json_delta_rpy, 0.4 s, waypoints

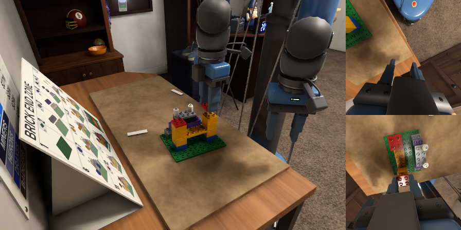R 430 190 139, 0 0 -100, -13 -99 0, 31. L 344 361 108, 0 0 -100, -73 68 0, 44. Base. Camera 776 605 446, -41 -74 -54, -86 51 -4

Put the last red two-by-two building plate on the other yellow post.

{"right": {"position": {"x": 0.4, "y": 3.0, "z": -12.1}, "rotation": {"roll": 0.4, "pitch": 0.2, "yaw": -0.1}, "grip": 0.00}, "left": {"position": {"x": 0.3, "y": -0.5, "z": 0.3}, "rotation": {"roll": 0.1, "pitch": 0.0, "yaw": 0.0}}, "base": {"forward": -0.1, "left": 0.0, "turn_left": 0.0}}
